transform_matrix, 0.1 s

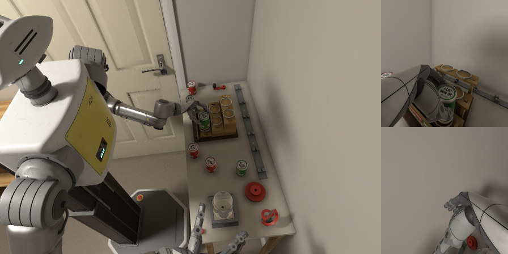R 476 -256 1266, 54 84 1, 78 -49 -38, 104, tips 9 -10 133, 25 112 135, 7 113 135, -11 113 131. L 432 354 932, 61 -27 -75, -54 -83 -14, 47, tips 13 -17 134, 26 -80 135, 6 -80 136, -11 -46 60. Base. Camera 464 -420 1894, -8 60 -80, 99 0 -11
right matrix: 0.320 0.779 0.539 0.476 -0.213 -0.495 0.843 -0.256 0.923 -0.385 0.008 1.266; gripper: 0.104; thumb: 0.009 -0.010 0.133; index: 0.025 0.112 0.135; middle: 0.007 0.113 0.135; ring: -0.011 0.113 0.131
left matrix: 0.583 -0.539 0.608 0.432 -0.489 -0.830 -0.267 0.354 0.648 -0.142 -0.748 0.932; gripper: 0.047; thumb: 0.013 -0.017 0.134; index: 0.026 -0.080 0.135; middle: 0.006 -0.080 0.136; ring: -0.011 -0.046 0.060
base: 0.000 0.000 0.000

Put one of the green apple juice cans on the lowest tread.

right matrix: 0.321 0.779 0.539 0.476 -0.214 -0.494 0.843 -0.256 0.923 -0.385 0.008 1.266
left matrix: 0.589 -0.540 0.601 0.432 -0.493 -0.830 -0.263 0.355 0.641 -0.142 -0.755 0.930; gripper: 0.032; thumb: 0.014 -0.040 0.130; index: 0.025 -0.069 0.133; middle: 0.006 -0.069 0.133; ring: -0.011 -0.045 0.061
